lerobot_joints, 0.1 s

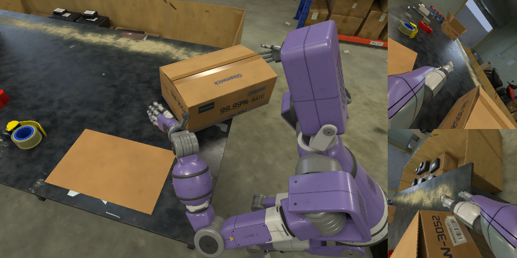R joints -19 47 86 87 109 -73 68, 287 -633 1008, 81 57 -12, 38 -68 -63, 49, tips 69 87 87, 35 146 93, 6 157 98, -23 148 94. L joints 83 19 -32 109 54 -65 90, 563 -75 1070, -4 -96 -29, -98 -1 18, 28, tips 56 -104 74, 26 -140 101, 5 -153 102, -17 -145 97. Torso joints 346. Camera 333 515 1703, 17 -63 -76, -96 -28 2
{"right_j1.pos": -18.7, "right_j2.pos": 46.7, "right_j3.pos": 86.5, "right_j4.pos": 87.3, "right_j5.pos": 109.0, "right_j6.pos": -73.3, "right_j7.pos": 67.7, "right_grip.pos": 51, "right_thumb_x.pos": 68.9, "right_thumb_y.pos": 87.2, "right_thumb_z.pos": 86.9, "right_index_x.pos": 34.5, "right_index_y.pos": 145.8, "right_index_z.pos": 93.0, "right_middle_x.pos": 5.6, "right_middle_y.pos": 157.2, "right_middle_z.pos": 97.6, "right_ring_x.pos": -23.1, "right_ring_y.pos": 147.7, "right_ring_z.pos": 93.8, "left_j1.pos": 82.7, "left_j2.pos": 18.8, "left_j3.pos": -32.2, "left_j4.pos": 109.5, "left_j5.pos": 53.9, "left_j6.pos": -65.3, "left_j7.pos": 90.3, "left_grip.pos": 29, "left_thumb_x.pos": 55.6, "left_thumb_y.pos": -103.8, "left_thumb_z.pos": 73.8, "left_index_x.pos": 26.0, "left_index_y.pos": -140.5, "left_index_z.pos": 100.7, "left_middle_x.pos": 4.8, "left_middle_y.pos": -153.0, "left_middle_z.pos": 102.1, "left_ring_x.pos": -17.3, "left_ring_y.pos": -144.7, "left_ring_z.pos": 97.3, "t1.pos": 345.9}

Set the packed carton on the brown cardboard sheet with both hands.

{"right_j1.pos": -15.8, "right_j2.pos": 41.9, "right_j3.pos": 83.9, "right_j4.pos": 87.5, "right_j5.pos": 113.1, "right_j6.pos": -73.7, "right_j7.pos": 69.2, "right_grip.pos": 51, "right_thumb_x.pos": 68.9, "right_thumb_y.pos": 87.4, "right_thumb_z.pos": 86.7, "right_index_x.pos": 34.6, "right_index_y.pos": 145.6, "right_index_z.pos": 93.4, "right_middle_x.pos": 5.6, "right_middle_y.pos": 157.3, "right_middle_z.pos": 97.5, "right_ring_x.pos": -23.1, "right_ring_y.pos": 147.9, "right_ring_z.pos": 93.7, "left_j1.pos": 83.0, "left_j2.pos": 14.1, "left_j3.pos": -34.4, "left_j4.pos": 100.8, "left_j5.pos": 59.4, "left_j6.pos": -59.8, "left_j7.pos": 82.6, "left_grip.pos": 29, "left_thumb_x.pos": 56.3, "left_thumb_y.pos": -103.6, "left_thumb_z.pos": 73.9, "left_index_x.pos": 26.3, "left_index_y.pos": -143.3, "left_index_z.pos": 96.9, "left_middle_x.pos": 4.8, "left_middle_y.pos": -153.1, "left_middle_z.pos": 102.0, "left_ring_x.pos": -17.2, "left_ring_y.pos": -144.7, "left_ring_z.pos": 97.3, "t1.pos": 345.8}
